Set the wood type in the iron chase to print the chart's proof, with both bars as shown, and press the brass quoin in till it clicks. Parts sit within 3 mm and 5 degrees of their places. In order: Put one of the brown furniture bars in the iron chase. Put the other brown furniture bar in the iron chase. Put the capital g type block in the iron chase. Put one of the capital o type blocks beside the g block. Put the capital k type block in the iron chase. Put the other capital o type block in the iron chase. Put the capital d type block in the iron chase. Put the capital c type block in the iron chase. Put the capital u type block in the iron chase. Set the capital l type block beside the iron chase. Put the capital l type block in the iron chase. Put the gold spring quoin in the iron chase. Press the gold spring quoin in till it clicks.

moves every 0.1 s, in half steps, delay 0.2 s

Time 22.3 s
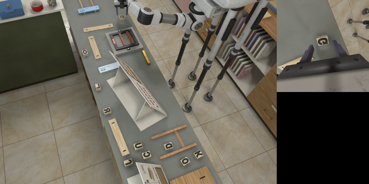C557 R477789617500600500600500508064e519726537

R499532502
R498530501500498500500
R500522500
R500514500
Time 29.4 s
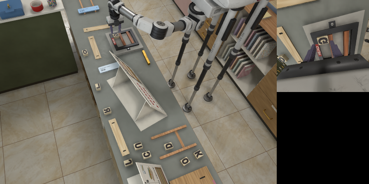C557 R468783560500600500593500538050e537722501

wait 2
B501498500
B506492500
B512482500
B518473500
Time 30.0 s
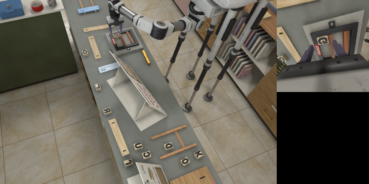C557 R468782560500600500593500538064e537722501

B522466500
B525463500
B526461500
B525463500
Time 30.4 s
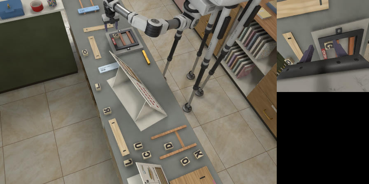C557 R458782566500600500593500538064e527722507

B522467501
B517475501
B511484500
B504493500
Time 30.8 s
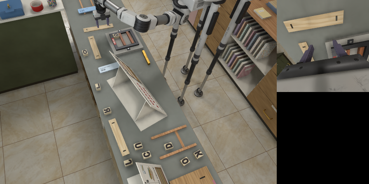C557 R442783575500600500593500538064e512722516

hold
hold
hold
hold
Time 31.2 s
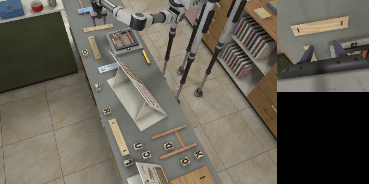C557 R438783577500600500593500538064e507722518

hold
hold
R493500483500514500500
R484500461500530500500
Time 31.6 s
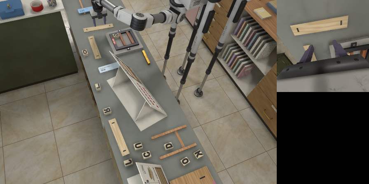C557 R438782577500600500593500538064e507722518

R471500429500554500500
R460500407500572500500
R454500393501584502500
R453500389501588502500
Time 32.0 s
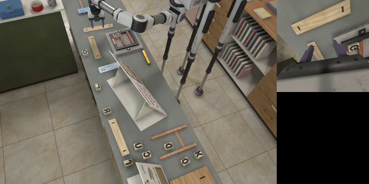C557 R434782567500600500599500512064e508724516

R452502385499590502500
R452506387498592501500
R453514391498588501500
R456522398499582502500
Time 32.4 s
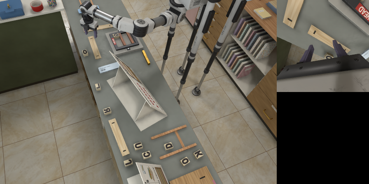C557 R425783544500600501588500453064e510729513

R462526413499570502500
R470524432499556502500
R481516458498536501500
R489510476498520501500
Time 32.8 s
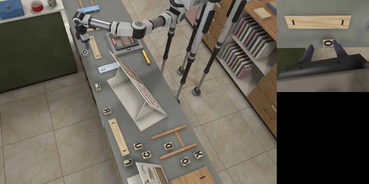C557 R417787525500600501552501414064e507734514

hold
R498502499
hold
hold
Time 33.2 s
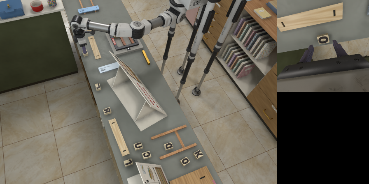C557 R415789520501600500540500408064e505736516

hold
R504512499
R506526498498500501489
R508536498
R506534500
R504526501
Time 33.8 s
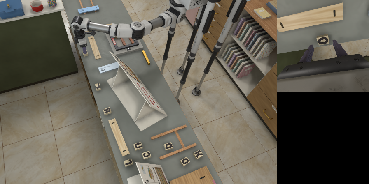C557 R416791520500600500540500408064e506737515

R502516499
R500508500
hold
hold
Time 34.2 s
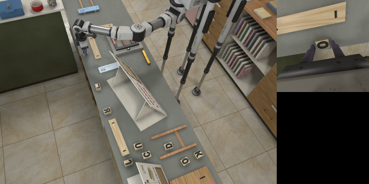C557 R417797520500600499540499408053e507739514

hold
R500500500500498500482
hold
hold
hold
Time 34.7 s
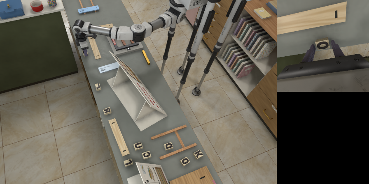C557 R417797520500600499541499409053e507740513

hold
hold
R500492500
R501476502502500501500
R513454509502492501500
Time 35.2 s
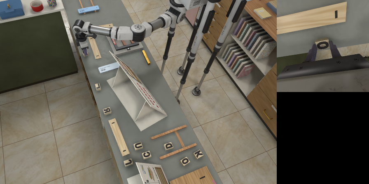C557 R417797520500600499541499409041e507740513

R535436519500474500500
R560432533499454498500
R584442546501434498500
R602464556501420498500
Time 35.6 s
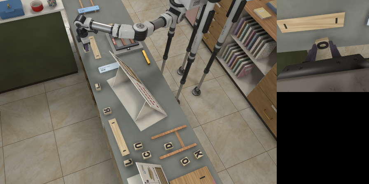C557 R421787523499600500551500414041e510735511

R610482562501414498500
R610496564501412498500
R610502564503412497500
R609506560503414497500
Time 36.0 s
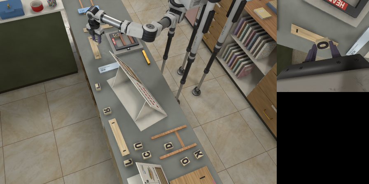C557 R440781534499600499588500453041e523727502

R605512559503418497500
R592516552501426498500e547468488
R575518543501438498500
R555514530502456499500
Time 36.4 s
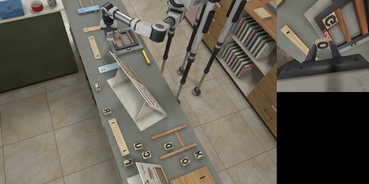C557 R461782546500600500600500510041e536722496

R533510520502472499500
R515504510
hold
R502500499500498500500
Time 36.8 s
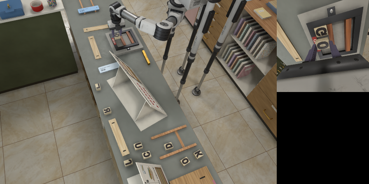C557 R471784552500600500593500537041e541718495

R500500500
hold
hold
hold
hold
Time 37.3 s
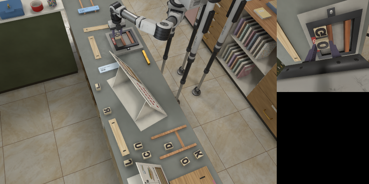C557 R471784552500600500592500538041e542717495

R500502500
R501506502500502500500
R501510502
R501512502
R500512500
R500512500
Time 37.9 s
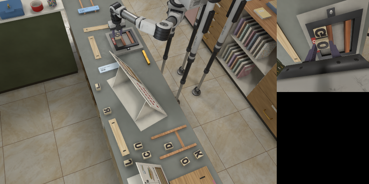C557 R471785552500600500593500537041e541718495

R500510500
R500512500
R498512501
R499512502
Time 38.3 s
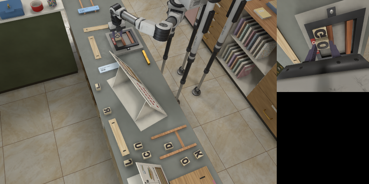C557 R471788552500600500593500537041e541719494

R497510505
R499510504
R499508502
hold
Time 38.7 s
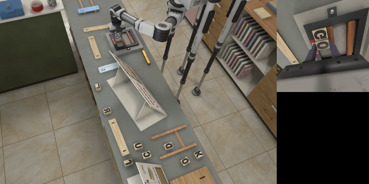C557 R471790552500600500593500537041e540720494

R500502500
hold
hold
R500500500500500500510
R500500500500500500506
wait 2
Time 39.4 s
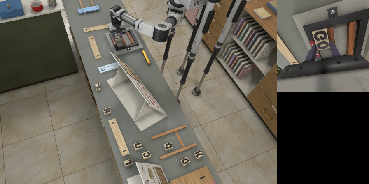C557 R471791553500600500593500537041e540720494

hold
hold
R503490497
R508470491498500499500
R526444474495500497500e532492489
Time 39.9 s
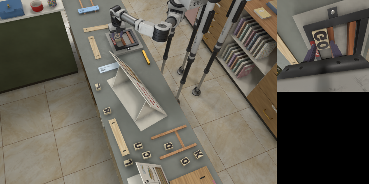C557 R471791553500600500593500537047e540720494

R550420450491502496500e561490480
R574408426488502495517e593478477
R589404412486504494500
R595404405484504494500
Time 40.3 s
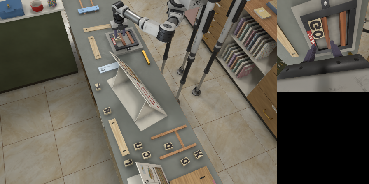C557 R478779546501600496593500537047e546719493

R597404405483504492500
R597404403483502492500
R597406403483502492500
R597418403483502492500
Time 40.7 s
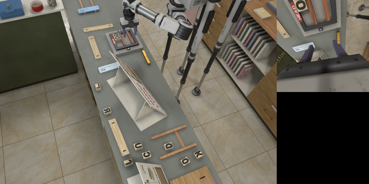C557 R497759527505599486594500534064e570711491

R597440403483504492500
R597464403483504492500e607506523
R597484403483502492500e610502534
R597494403483502492500e609502543
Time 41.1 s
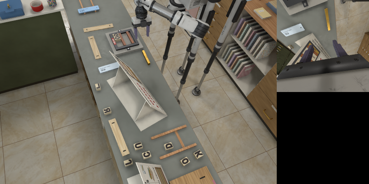C557 R516744507508597475595501532064e592709493

R595498404483502492500e606502550
R593498404484502494500e596508551
R592498408484502494500e586510552
R582498418484504494500e573506551
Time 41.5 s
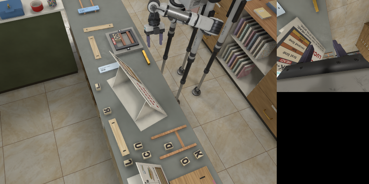C557 R536743488512593465595500531064e614710501

R567498430486502496500e557502546
R547498449491502496500
R530500468
R514500485498500499500
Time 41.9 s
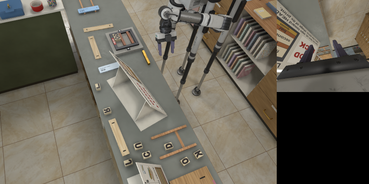C557 R550742474513589457596500529064e629712511

R507500494
hold
hold
hold
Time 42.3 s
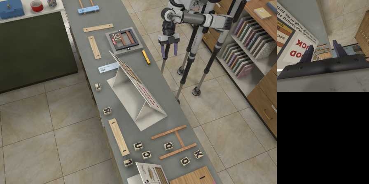C557 R555742469514588455596500529064e632713513

Re498508494
Re497524484
Re497526482
hold
hold
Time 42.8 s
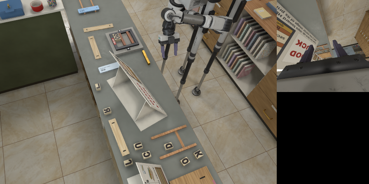C557 R555742469514588455596500529064e632715512

hold
B500501500
B500503500
B500507500
B501511500
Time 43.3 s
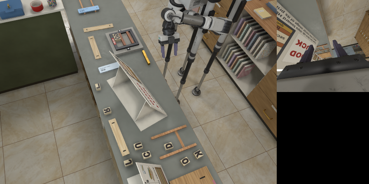C557 R555742469514588455596500529064e632717511

B501516500
B502521500
B502525499
B502529499
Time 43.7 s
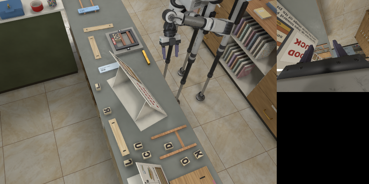C557 R556742466514588454596500529064e633717507

B502532499
B502535500
B503538500
B503541500
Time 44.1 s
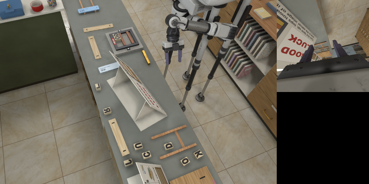C557 R560742455514588454596500529064e638717497

B503543499
B503544499
B504546499
B504547500
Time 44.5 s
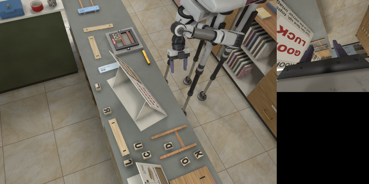C557 R566742442514588454596500529064e644717482

B503547500
B503547499
B503547499
B504546499
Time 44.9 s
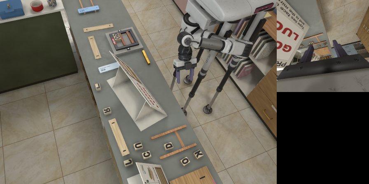C557 R574743423514588455596500529064e651717464

B503545500
B503543499
B503541499
B503538499
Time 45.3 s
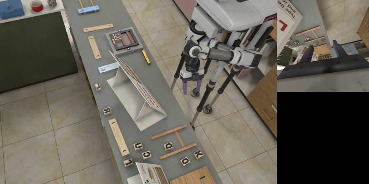C557 R581743406514588455596500529064e658717447

B503535500
B502531500
B502528500
B502524500
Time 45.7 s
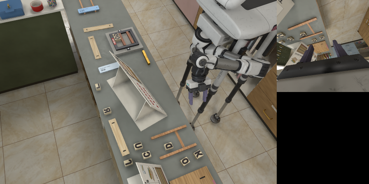C557 R586743391514588454596500528064e664717432

B502520500
B501516500
B500512499
B500507500
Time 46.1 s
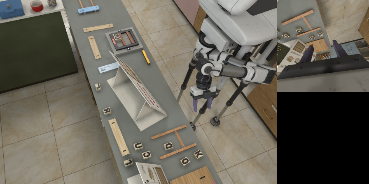C557 R590743382514588455596500528064e667717423

hold
hold
hold
hold
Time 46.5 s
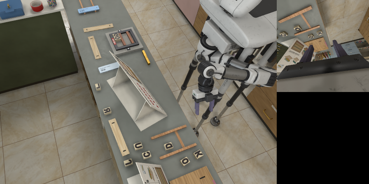C557 R592742379514588454596500528064e669717420

hold
R500516487504498501500e502492506
R501536475509496504500e505490509
R503558453516492506500e501508496
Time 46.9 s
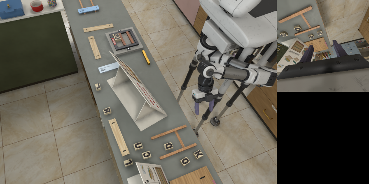C557 R591743379514588455596500528064e669717420

R503572439521490508500
R503584430526490509500
R500586429526490511500e484528475
R501586427526490511500e481524476
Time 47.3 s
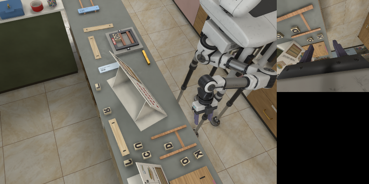C557 R592755369512593466594500534064e669718419

R501582427526490511500
R500584427524490512500
R498582430522490512500
R499574440520490511500
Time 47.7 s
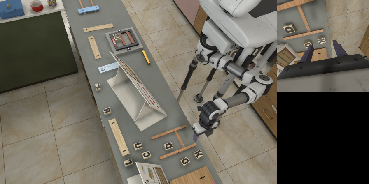C557 R592773354507599486592499540064e664726413

R501562452515492508500
R501542468510496505500
R501524481
R498510492501500502500
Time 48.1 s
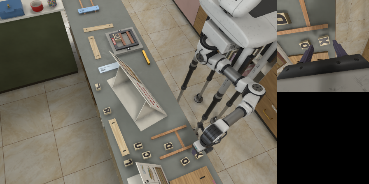C557 R593787343501600499589499546064e658736406

hold
R500500500
hold
hold
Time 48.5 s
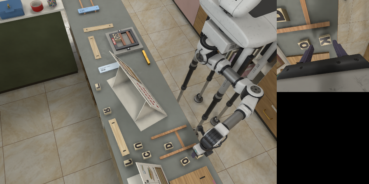C557 R592789342500600500589500546064e657738405

hold
R505512503
R509526504500498500489
R512534505
R509532504
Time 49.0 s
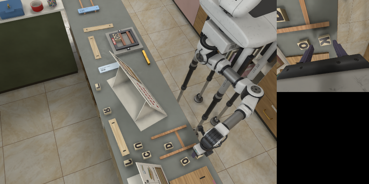C557 R593791342500600500589500546064e657738405

R505524503
R502516501
R500508500
hold
